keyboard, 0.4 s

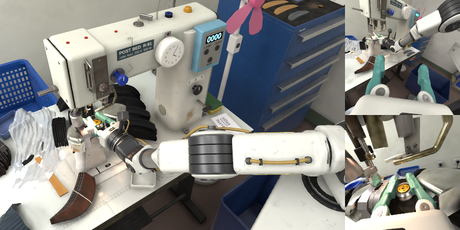R -178 643 648, -74 -10 66, 67 0 75, 15. L -69 554 215, 20 7 98, 98 3 -21, 72. Camera 800, 6 68 73, 100 -8 0

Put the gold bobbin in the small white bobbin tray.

R> d1 r2 x7
